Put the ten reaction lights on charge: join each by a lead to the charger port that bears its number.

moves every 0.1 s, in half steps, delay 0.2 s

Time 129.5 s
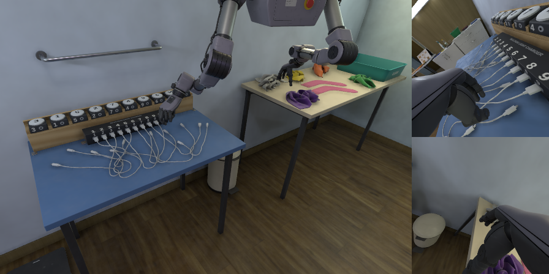C531 R627619616500600500462500593096t515488623i526605624m505606625r484606622l460602603e648553517 L460647525497600498568504573024t515473624i522434625m505434625r489460566l473462559e518561483

hold
L501500502
hold
hold
hold
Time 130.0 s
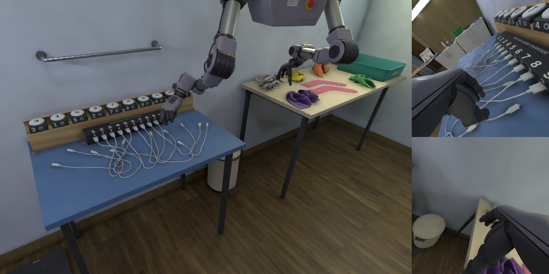C531 R626619616500600500462500592096t515488623i526605624m505606625r484606622l460602603e647553517 L459647524497600497568504573024t515473624i522434625m505434625r489460566l473462559e518561483

L521502516500512500500
L543506535500526500500
L560510546501532497500
L558510547501534497500
L557508548502536499500
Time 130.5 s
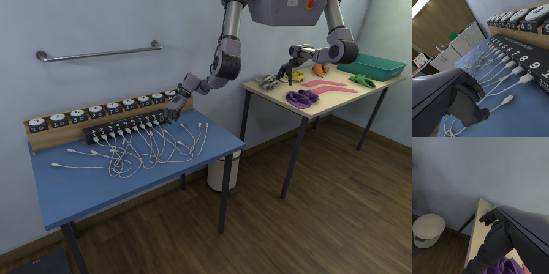C531 R627619616500600500462500592096t515488623i526605624m505606625r484606622l460602603e647553517 L467648530497600498578504563024t515473624i522434625m505434625r489460566l473462559e527564485

L561508548502536499500
L561508548502536499500
L558508545502536499500
L558510547501536497500
L558514547501534497500
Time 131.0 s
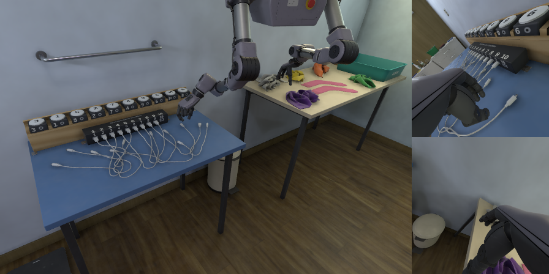C531 R626619616500600500462500592096t515488623i526605624m505606625r484606622l460602603e647553517 L483650543498600499594502534024t515473624i522434625m505434625r489460566l473462559e546566490

L558520547502536499500
L553528541504534498500
L542538531503530496500
L526540521501522497500
L511526510
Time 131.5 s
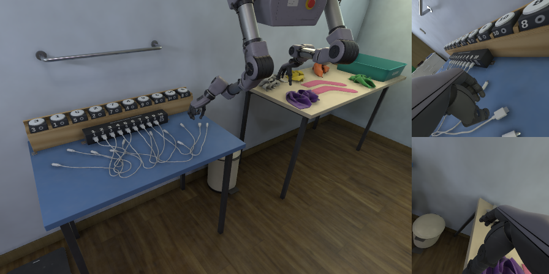C531 R626619616500600500462500592096t515488623i526605624m505606625r484606622l460602603e647553517 L497656554500600500600500504024t515473624i522434625m505434625r489460566l473462559e557566495

L504510503502504499500
hold
hold
hold
hold
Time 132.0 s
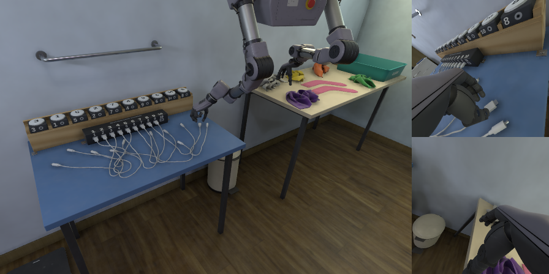C531 R626619616500600500462500592096t515488623i526605624m505606625r484606622l460602603e647553517 L498660555500600500600500499024t515473624i522434625m505434625r489460566l473462559e557566496

L497500499
hold
L497500499
hold
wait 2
L502518499500494500500
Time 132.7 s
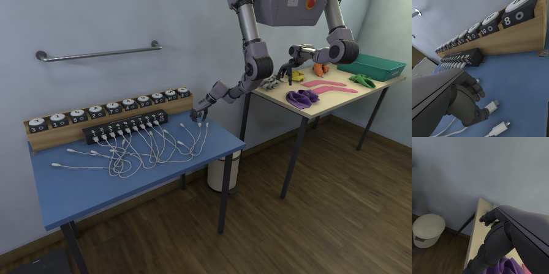C531 R626619616500600500462500592096t515488623i526605624m505606625r484606622l460602603e647553517 L498660555500600500600500499024t515473624i522434625m505434625r489460566l473462559e557566496

L502534499500488500500
L502534499500490500500
L500524500t500499500i500501500m500501500
L499514498t500496500i500504500m500505500
L500508500
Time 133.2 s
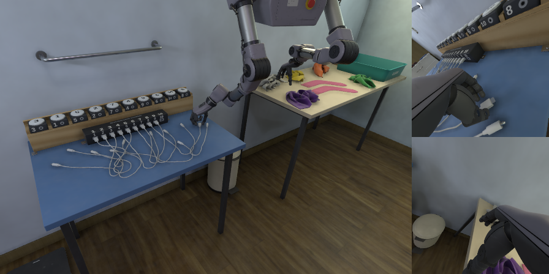C531 R626619616500600500462500592096t515488623i526605624m505606625r484606622l460602603e647553517 L498666555500600500600500505023t515473624i522434625m505434625r489460566l473462559e555569500

Lt500496500i500504500m500505500
Lt500496500i500504500m500505500
Lt500496500i500504500m500505500
Lt500497500i500504500m500501500
Lt501500500i500505500m500499500
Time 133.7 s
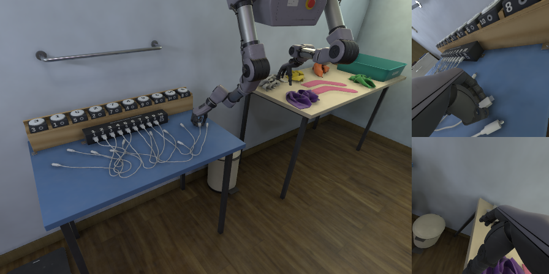C531 R626619616500600500462500592096t515488623i526605624m505606625r484606622l460602603e647553517 L498666555500600500600500505015t514471625i522440625m505442626r489460566l473462559e555569500

Lt501497500i500501500m500501500
Lt502483495i500506497m500509496r500500499l500500499
L502502499t504468488i499512495m500515493r500500497l500500497
L499482498t505459480i499518492m500518490
L492458497498498501500t505461481r500500497
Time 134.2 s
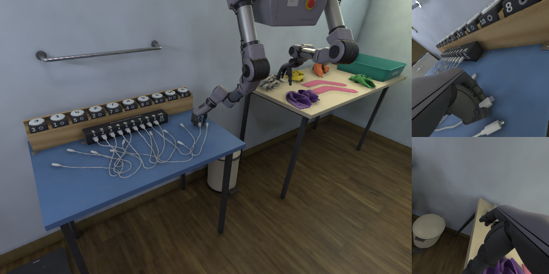C531 R626619616500600500462500592096t515488623i526605624m505606625r484606622l460602603e647553517 L498666555501600500600499505012t515469624i521442625m505443625r489460564l473462558e555569500

L474442493498490501500i498519492m500519490r500500497l500500498
L453444485499480503500l500500498
L427464478499472503500r500500497l500500498
L411488472499468503500r500499497l500499498
L403502474499468503500
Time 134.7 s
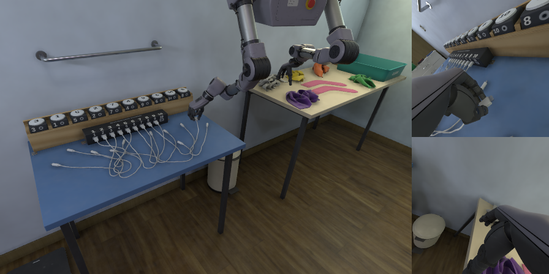C531 R626619616500600500462500592096t515488623i526605624m505606625r484606622l460602603e647553517 L489655552499600500598501518010t514467624i521441625m505442625r489460560l473462554e551568495

L402508472499468503500
L404510471496468502500i498520491r500499498l500499498
L403512474496466502500
L408516484497468504500
L419520497499470503500
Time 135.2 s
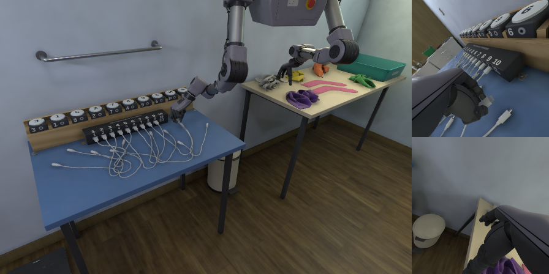C531 R626619616500600500462500592096t515488623i526605624m505606625r484606622l460602603e647553517 L464657545498600499589502545010t514467624i521441625m505442626r488458556l472461552e528571497

L443518514499480503500
L463510529498490501500
L484506523
hold
hold
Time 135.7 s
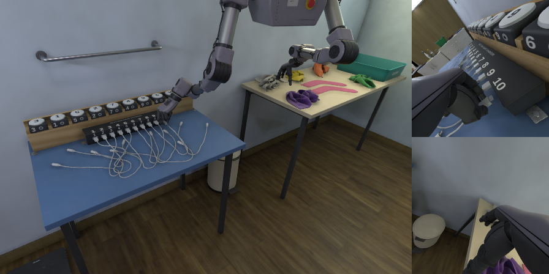C531 R626619616500600500462500592096t515488623i526605624m505606625r484606622l460602603e647553517 L450660548497600498581504559010t514467624i521441625m505442626r488458556l472461551e517574507

hold
hold
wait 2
L497500504500504500500
L495500509500506500500
L494500510
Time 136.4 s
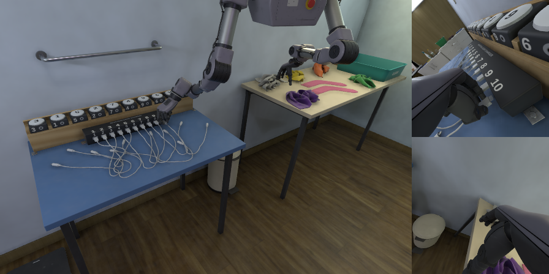C531 R626619616500600500462500592096t515488623i526605624m505606625r484606622l460602603e647553517 L450660548497600497581504558010t514467624i521441625m505442626r488458556l472461551e517574508

L494500510
L494500510
L494498510
L494498512
L494498514
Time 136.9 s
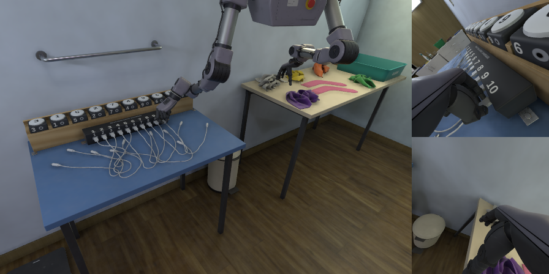C531 R626619616500600500462500592096t515488623i526605624m505606625r484606622l460602603e647553517 L448660550497600497582504556010t514467624i521441625m505442626r488458556l472461551e516575509

L494498516t506464482m500520488r500499500l500499499
L493498517
L492498520
L492498520
L491496522
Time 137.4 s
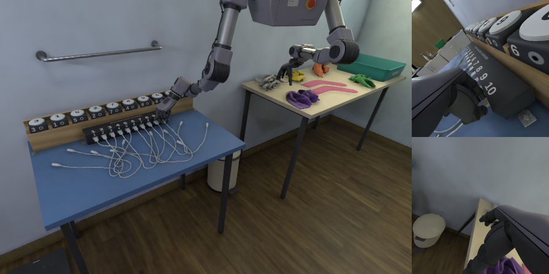C531 R627619616500600500462500592096t515488623i526605624m505606625r484606622l460602603e647553517 L448660551497600496582504557010t513467624i521442625m505442626r488457556l472460551e516575511

L492496524
L491496527t509464483m500521488
hold
L491496527t508463482i498519492m500520489
hold
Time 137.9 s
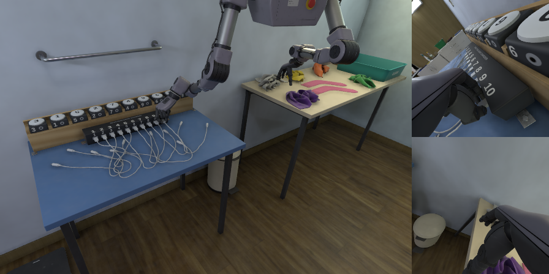C531 R627619615500600500462500592096t515488623i526605624m505606625r484606622l460602603e647553517 L447660552497600496582504557010t513467624i521441625m505442626r488457556l472460550e515576512

hold
hold
L495498513t503480493i499510496m500511495
L497500508t501500500i500501500m500501500
L499500503t500501500i500499500m500499500
L501500497
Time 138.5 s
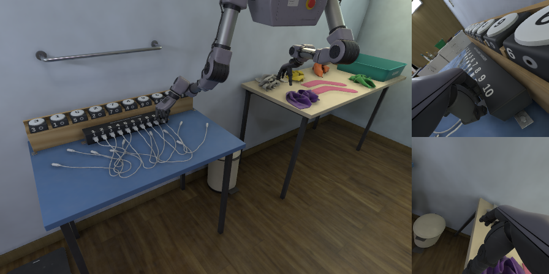C531 R627619616500600500462500592096t515488623i526605624m505606625r484606622l460602603e647553517 L447660552497600496582504557011t512467624i522441625m505441626r488457556l472460550e515576512

L503500496t500500499i500499500m500500499
L503494496m500499500
L506476490t500504500i500495500m500495500
L509454487t501505500i501494499m500493499r500502504l500501504
L513434480t502503500i500495499m500495499r500503506l501502506
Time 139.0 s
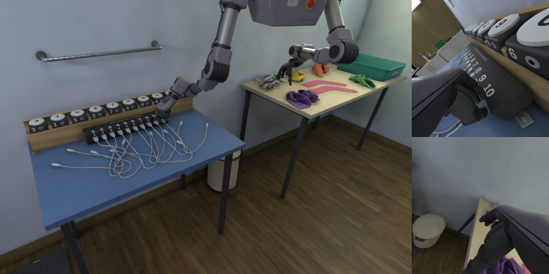C531 R626619616500600500462500592096t515488623i526605624m505606625r484606622l460602603e647553517 L448659552497600497582504556016t512469623i522438626m505439626r488457556l472460550e516575509

L516424477t502500501i500499500m500498500r500503507l501502506
L517432476m500501500r500501506l500501504
L515444480l500501503
L508470489
L503488496r500500501l500500502
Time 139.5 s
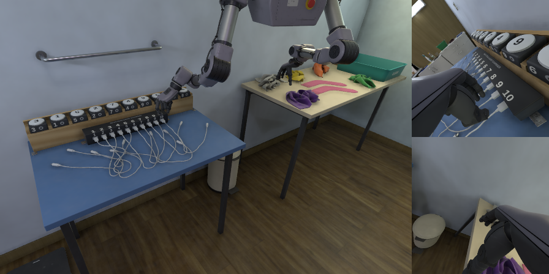C531 R626619616500600500462500592096t515488623i526605624m505606625r484606622l460602603e647553517 L452641546497600498582504556023t514472625i522434625m505434625r489460565l473462558e515568494

hold
hold
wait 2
Lt500501500i500498501
Lt500509501i501488502m500508494
Lt500523502i502475502m500521476
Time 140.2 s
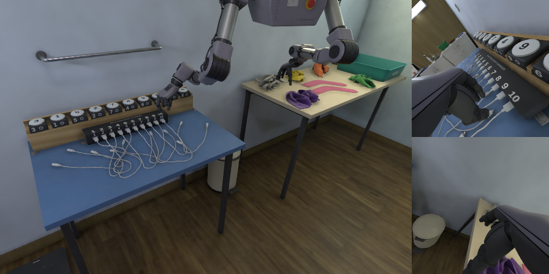C531 R626619616500600500462500592096t515488623i526605624m505606625r484606622l460602603e647553517 L452639545497600497582504557024t514473625i522433626m505434625r489460566l473462560e514567493

Lt500533499i503467499m500522460
Lt501531497i503473497m500513460
Lm500502477
Lm500500490
Lm500500495
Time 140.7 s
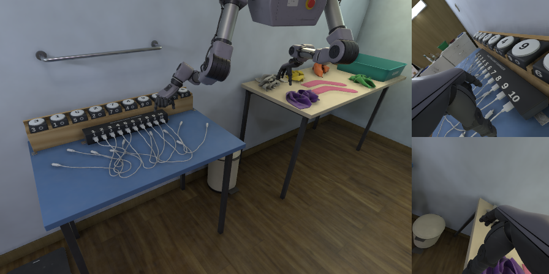C531 R626619616500600500462500592096t515488623i526605624m505606625r484606622l460602603e647553517 L452639545497600497582504557068t515509624i526396625m505457579r489460566l473462560e514567493

Lm500500496
L504508485502494499500t500493501i500503501
L510520462503480496500t500489501i500507501
L516536446502470495500t500488501i499510501
L514550447504466494500t500490499i499510500
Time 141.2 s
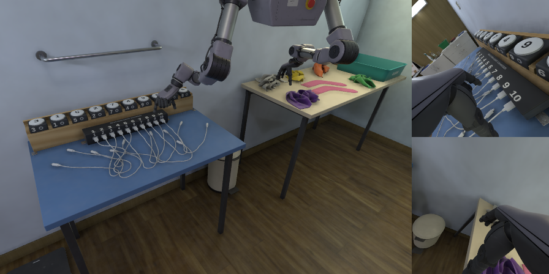C531 R626619616500600500462500592096t515488623i526605624m505606625r484606622l460602603e647553517 L453642542498600498579502562063t515506624i525399626m505457574r489460566l473462560e514566492

L512562456505464493500t500490494i499510497
L508572467504462494500t500490489i499510492
L504570480505466496500t500490485i499510488
L503564488503472496500t500490489i500509487
L503546492503482496500t500490494i500509491
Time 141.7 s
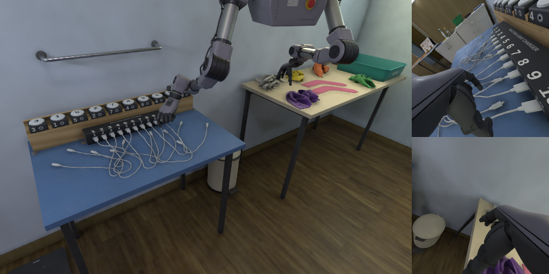C531 R626619616500600500462500592096t515488623i526605624m505606625r484606622l460602603e647553517 L456658531503600503555496583036t516488614i524417618m505457574r489460566l473462560e514569496

L503520496501492497500t500489499i499510496
Lt500489500i499510499
Lt500490500i499511500
Lt500498499i500502499
Lt501496497i500507496m500500498r500500498l500500498
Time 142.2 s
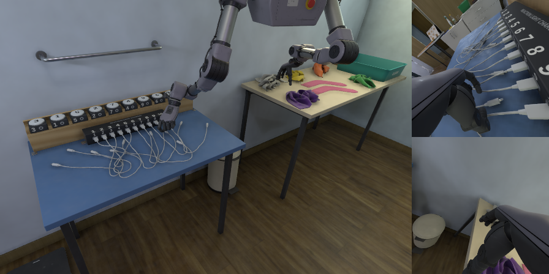C531 R626619616500600500462500592096t515488623i526605624m505606625r484606622l460602603e647553517 L456664530505600504548494588012t516472609i523433610m505457574r489460566l473462560e514570500

Lt500506500i500502500m500499500r500500501l500501500
Lt500502501i500504501r500500501
Lt499500501m500500501l500500501
hold
Lt500499499i500502499
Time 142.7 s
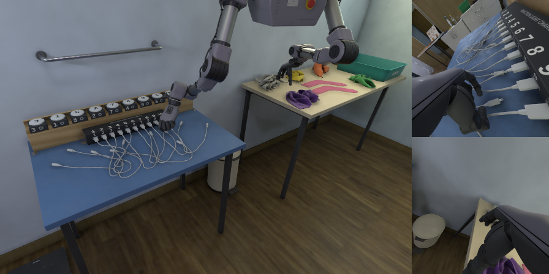C531 R626619616500600500462500592096t515488623i526605624m505606625r484606622l460602603e647553517 L456664530505600504548494588010t516472608i522438609m505456574r489460566l473463560e514570500

Lt501491497i499509496m500500498r500500498l500500498
Lt500499500i500500501m500500501r500500499l500499500
L498502501500498500500t500498500i500501500m500500501l500500501
L494516505500488500500t499502502i500495502m500500501r500500501l500500501
L490532511500476500500t500501501
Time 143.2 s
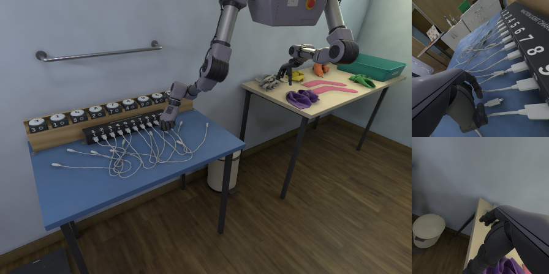C531 R626619616500600500462500592096t515488623i526605624m505606625r484606622l460602603e647553517 L456664530505600504547494588004t516468608i522441609m505456575r489460565l473462560e514570500

L493534512500480500500
L498524505t500498500i500501500
L502514499t500494500i500505500
L501508497
Li500504501
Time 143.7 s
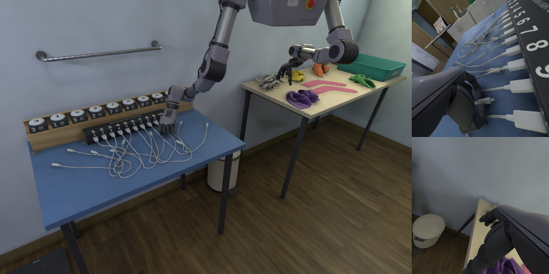C531 R626619616500600500462500592096t515488623i526605624m505606625r484606622l460602603e647553517 L455670532504600504537495593003t515467608i522441609m505456574r489460566l473462560e512574508

L503506501t501498499i500502499
Lt501490495i499509495m500500497r500500498l500500498
Lt503482490i499516490r500500497
Lt503480489i498518489m500500497l500500497
L504502503m500500497r500500497
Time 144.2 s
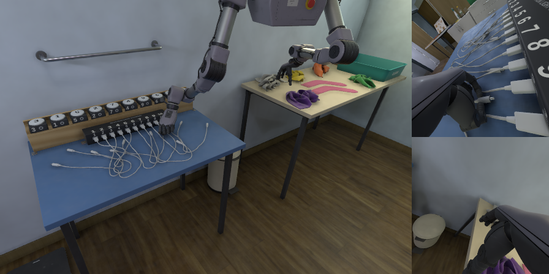C531 R626619616500600500462500592096t515488623i526605624m505606625r484606622l460602603e647553517 L455671531504600504537495593000t515463607i522443608m505456572r489460564l473462558e512574508

L504484505m500500497r500500497l500500498
L504462503i499518488m500500497l500500498
L500434500m500500497r500500497l500500498
L499414503
L496410520499502498500m500500497r500499497l500499498
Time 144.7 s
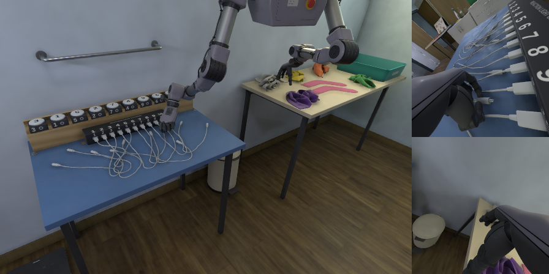C531 R626619616500600500462500592096t515488623i526605624m505606625r484606622l460602603e647553517 L455663532504600504537495593000t513462607i522444609m505456568r489460560l473462555e511571503

L496416538
L495434563501502497500m500500497r500499498l500499498
L493452581500504500500
L491472596499504498500
L490484598m500499499r500498499l500499499
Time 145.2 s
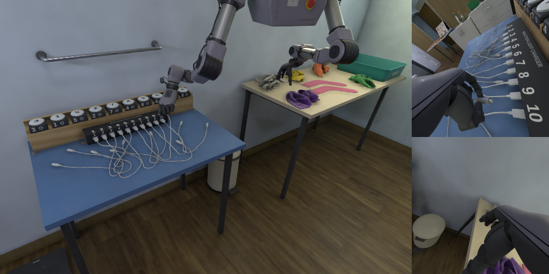C531 R626619616500600500462500592096t515488623i526605624m505606625r484606622l460602603e647553517 L454644544504600504539494592000t513462607i522444609m505456564r488459557l473461552e507569501

L484502592500502500500
L480518583500502500500
L479518566
L479510548
L487504524
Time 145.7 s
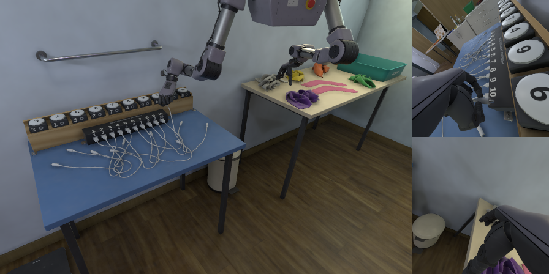C531 R626619616500600500462500592096t515488623i526605624m505606625r484606622l460602603e647553517 L450645566506600504540494591000t513461607i522444609m505455563r488457556l472460551e507577525

L495502509
hold
L499500498
hold
hold
L499500503503496501500
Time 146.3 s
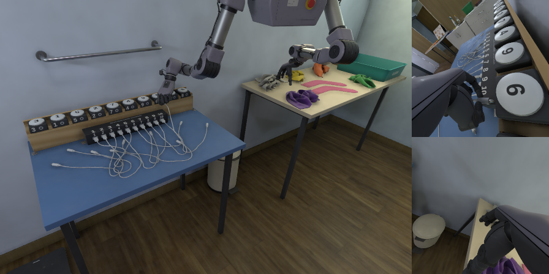C531 R626619616500600500462500592096t515488623i526605624m505606625r484606622l460602603e647553517 L448645569506600504540494591000t513461607i522444609m505455563r488457556l472460551e507577529

L497500508503490501500
L494498510
L493500512
L492500511
L494500512
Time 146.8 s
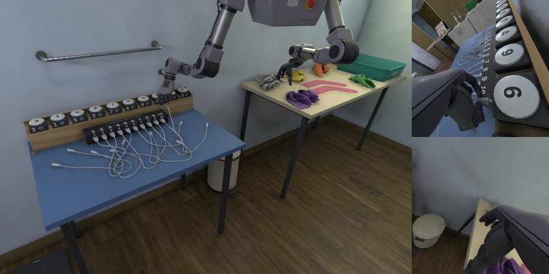C531 R626619616500600500462500592096t515488623i526605624m505606625r484606622l460602603e647553517 L447645571505600505536493593000t513461607i522444609m505455563r488457556l472460551e506577531

L494498512
L494498514
L492498515
L491496518
L491494518
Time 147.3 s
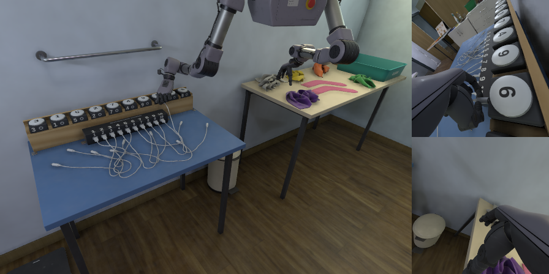C531 R627619616500600500462500592096t515488623i526605624m505606625r484606622l460602603e647553517 L446645573505600505536494593000t512461606i522444609m505455563r488457556l472460551e505576534

L490494520
L486496522
L487496524
L488494521
L491494518
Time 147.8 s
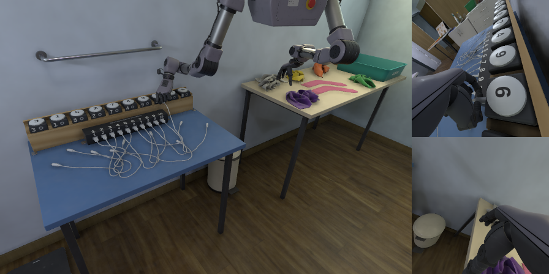C531 R627619616500600500462500592096t515488623i526605624m505606625r484606622l460602603e647553517 L445645575505600505536494593000t510459606i522443609m505455563r488457556l472460551e504576536

hold
hold
L494498510t508489494i499515491
L496498506t503496498i500506497
L498498501t500501500i500500501
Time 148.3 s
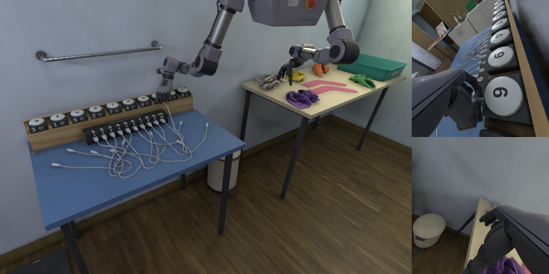C531 R627619616500600500462500592096t515488623i526605624m505606625r484606622l460602603e647553517 L445645575505600505536494593000t510459606i522444609m505455563r488457556l472460551e504576536

L501500497500500500500i500499500
L501500497
L505498496i500501499
L517484481500504500500t501500499i500499499
L532472465500508500500t500504500i500496499
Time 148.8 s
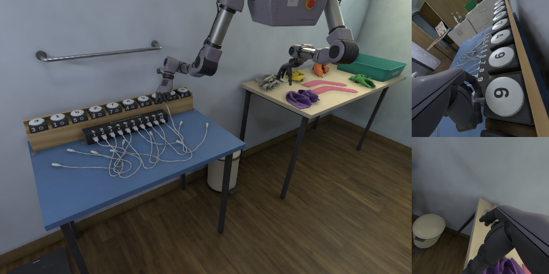C531 R626619616500600500462500592096t515488623i526605624m505606625r484606622l460602603e647553517 L445645574505600505536493593000t509461607i522442610m505455563r488457556l472460551e504576535

L541478456500520500500t500505500
L543490459500532500500t502505501i500498500m500501505r500502504l500501504
L545502465500538500500t504504502i500500501m500501506r500501505l501502505
L544510467500538500500t505503502m500500506r500501505l501502506
L542516468500538500500m500500506r500501506l500501504
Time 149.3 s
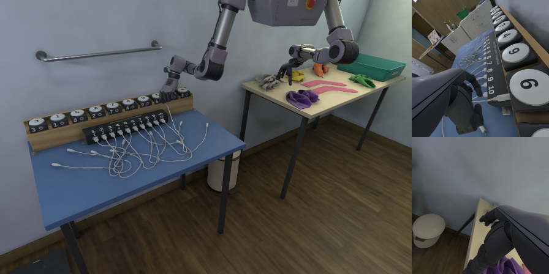C531 R626619616500600500462500592096t515488623i526605624m505606625r484606622l460602603e647553517 L456641564506600504557494582005t512467608i522439609m505456568r488458560l473462555e513577517

L542520468500538500500t502501500m500500505l500500503
L540528472500538500500t501500500r500501504
L535534476501538502500t501500500m500500502
L530542479501538502500
L524546482501538502500
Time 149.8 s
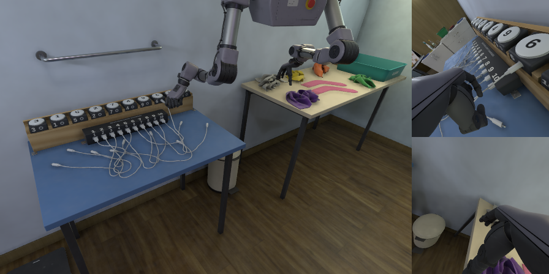C531 R626619616500600500462500592096t515488623i526605624m505606625r484606622l460602603e647553517 L466647557506600502580494560006t515469608i522439610m505456573r489460565l473462559e526574505

L518550487500538500500
L514554491500538500500
L508554494503534501500
L506548495503526501500
L503528496502514499500
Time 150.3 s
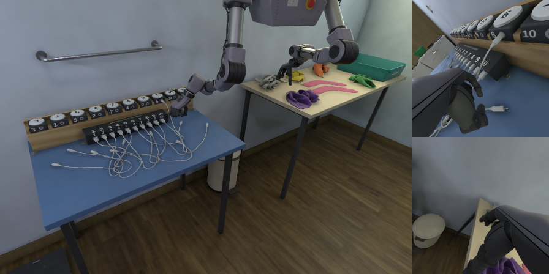C531 R626619616500600500462500592096t515488623i526605624m505606625r484606622l460602603e647553517 L470660554506600499595494529006t515469608i522439610m505456574r489460566l473462559e532573501

L502510499500506500500
hold
L500500500
hold
L499502503
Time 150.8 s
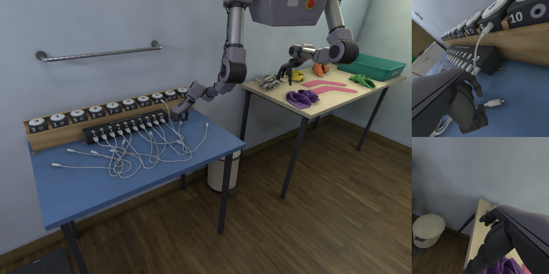C531 R626619616500600500462500592096t515488623i526605624m505606625r484606622l460602603e647553517 L471664553506600499597494523006t515469608i522439610m505456574r489460566l473462559e532573501

L500516509500494500500
L503530516502490499500
L502532514
L501524506t500498500i500502500
L499516498t500495500i499505500
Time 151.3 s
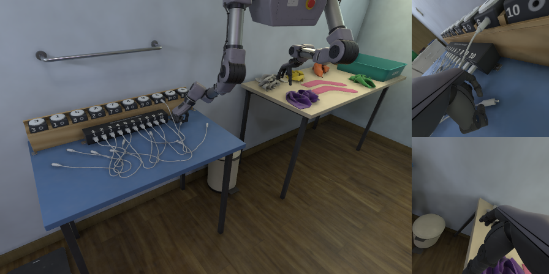C531 R626619616500600500462500592096t515488623i526605624m505606625r484606622l460602603e647553517 L471669556506600500596494527006t515469608i522439610m505456574r489460566l473462559e532575506

L500508500
Lt500496500i500505500
Lt501498498i500502499
Lt502490494i499509494m500500498r500500498l500500498
Lt503483490i499515490m500500497r500500497
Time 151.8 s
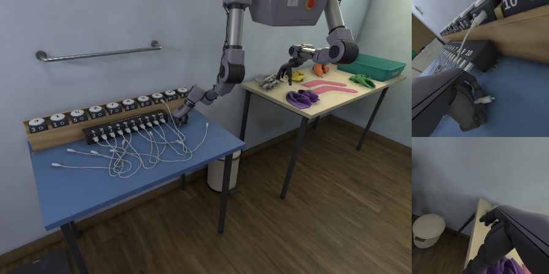C531 R626619616500600500462500592096t515488623i526605624m505606625r484606622l460602603e647553517 L471671556506600500596494527001t515465609i522443609m505456574r489460566l473462559e532575507

Lt503482490i499516490m500500497l500500497
L500496500t504482491i499517490m500500497r500500497
L500474500m500500497r500500497l500500498
L500448500498498501500i499517489m500500497l500500498
L500430500498484501500m500500497r500500497l500500498
